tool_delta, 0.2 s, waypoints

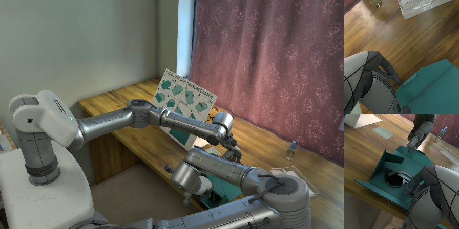R 103 799 720, -11 99 9, 78 3 62, 45, tips 12 8 133, 16 93 134, 7 47 80, -11 44 72. L 252 794 876, -26 93 -26, -82 -36 -44, 28, tips 14 -18 123, 17 -77 123, 7 -47 81, -11 -44 71. Base. Camera 1565, 1 51 86, 100 -2 0

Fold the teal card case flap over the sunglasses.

R499499506502500500501t500500500i500500500m499500500r500500500 L501499502500500500496t501495499i500500500m500500500r501500500 B500500500
